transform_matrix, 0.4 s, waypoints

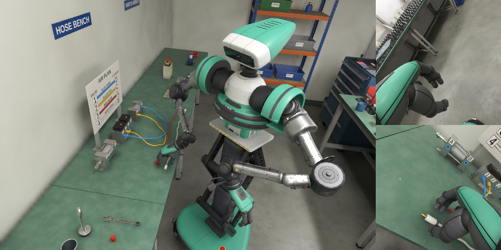R 273 -234 38, 5 -2 -100, 67 -74 5, 33, tips 15 23 124, 24 71 125, 7 70 125, -10 40 66, -21 39 59. L 311 299 173, 0 0 -100, 5 -100 0, 32, tips 15 -23 124, 24 -71 125, 6 -71 125, -10 -40 66, -22 -39 59. Base. Camera 869 597 992, -55 -62 -56, -77 63 6
right matrix: 0.739 0.672 0.053 0.273 0.674 -0.739 -0.016 -0.234 0.028 0.047 -0.998 0.038; gripper: 0.033; thumb: 0.015 0.023 0.124; index: 0.024 0.071 0.125; middle: 0.007 0.070 0.125; ring: -0.010 0.040 0.066; little: -0.021 0.039 0.059
left matrix: 0.999 0.050 0.002 0.311 0.050 -0.999 0.001 0.299 0.002 0.000 -1.000 0.173; gripper: 0.032; thumb: 0.015 -0.023 0.124; index: 0.024 -0.071 0.125; middle: 0.006 -0.071 0.125; ring: -0.010 -0.040 0.066; little: -0.022 -0.039 0.059
base: 0.000 0.000 0.000

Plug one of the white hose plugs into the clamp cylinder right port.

right matrix: 0.739 0.671 0.053 0.273 0.673 -0.740 -0.015 -0.235 0.030 0.046 -0.998 0.034; gripper: 0.032; middle: 0.007 0.069 0.125
left little: -0.021 -0.039 0.059
